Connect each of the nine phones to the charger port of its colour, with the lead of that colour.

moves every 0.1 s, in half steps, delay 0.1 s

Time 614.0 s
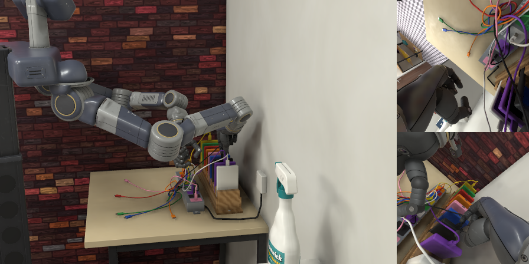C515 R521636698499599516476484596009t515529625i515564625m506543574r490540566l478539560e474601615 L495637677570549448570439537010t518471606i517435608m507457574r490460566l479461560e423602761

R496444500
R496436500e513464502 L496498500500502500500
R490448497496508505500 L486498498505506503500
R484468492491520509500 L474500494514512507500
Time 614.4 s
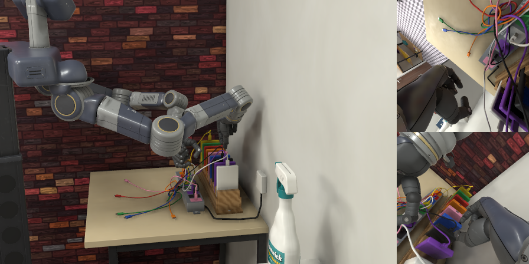C515 R520626698499599516476484596009t515529625i515564625m506543574r490540566l478539560e476596614 L495637677570549448570439537010t518471606i517435608m507457574r490460566l479461560e423602761

R472484484485532517500 L453512487524520509500
R461494479482544524500 L435528478533528514500
R455502474480550528500e489488462 L424538475537530515500e528472460
R451506472477550529500 L419542475537530515500e528472456
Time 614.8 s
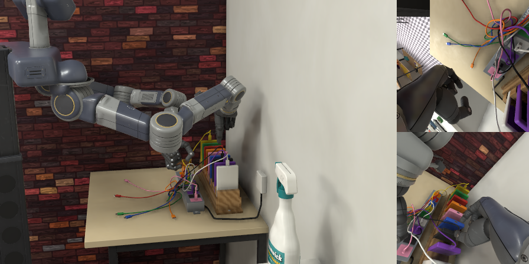C515 R515621695489599507500493600009t515529625i515564625m506543574r490540566l478539560e475593609 L485641674558563448579440515010t518471606i517435608m507457574r490460566l479461560e426598757

R451510472477550529500 L417542474536532517500
R450514470478550527500 L415542473537532520500
R448516466478550527500 L417544474537530520500
R446518465478550527500e486486469 L420542473536532517500
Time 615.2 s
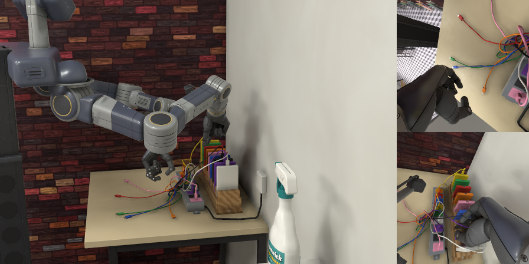C515 R505623689472596499532510594009t515529625i515564625m506543574r490540566l478539560e472590600 L470650669540580456585449485010t518471606i517435608m507457574r490460566l479461560e431594746

R446520465478550527500e484486468 L424540475536532517500
R447522463476550526500e485486471 L427538476535532519500
R447522463475548525500e487486476 L433536477534532521500
R450522465473548525500e491484482 L440536478534532521500
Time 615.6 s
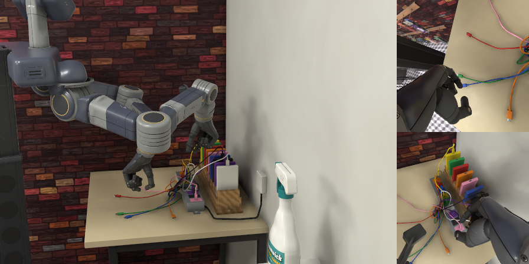C515 R492628680451587499562536569009t515529625i515564625m506543574r490540566l478539560e468588592 L450661663517595475582473450010t518471606i517435608m507457574r490460566l479461560e434594728

R456520468470548526500e496482489 L446536479535532519500
R461520470469546523500e503480499 L453538482533532518500
R471514477475538519500 L468534487524524514500
R482508487481528516500 L481530493515516510500
